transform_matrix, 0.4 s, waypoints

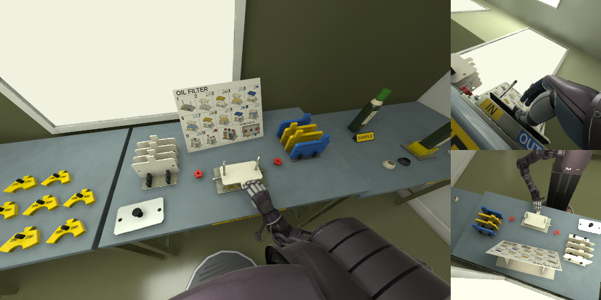R 341 -195 57, 95 18 -28, 25 16 95, 16, tips 13 25 104, 18 54 105, 4 54 105, -11 54 102, -23 56 91. Base. Head -20 50. Camera 121 -29 601, 60 -22 -77, -34 -94 0
matrix: -0.212 0.248 0.945 0.341 0.971 0.163 0.175 -0.195 -0.111 0.955 -0.275 0.057; gripper: 0.016; thumb: 0.013 0.025 0.104; index: 0.018 0.054 0.105; middle: 0.004 0.054 0.105; ring: -0.011 0.054 0.102; little: -0.023 0.056 0.091
base: 0.000 0.000 0.000
head: -0.351 0.873

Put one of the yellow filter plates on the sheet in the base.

matrix: 0.109 0.504 0.857 0.390 0.979 0.093 -0.180 -0.315 -0.170 0.859 -0.483 0.131; thumb: 0.012 0.024 0.104; middle: 0.004 0.053 0.105; ring: -0.010 0.054 0.102
